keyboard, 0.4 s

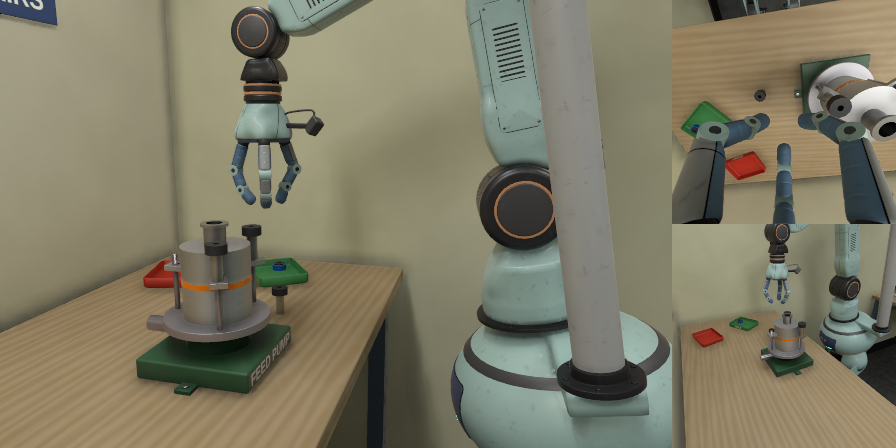R -115 130 840, 0 100 0, -79 0 -61, 38, tips 0 -27 146, 24 13 146, -24 14 146. Base. Camera 356, 0 20 98, 100 0 0

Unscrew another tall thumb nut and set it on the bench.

> a9 r8 s41 e44
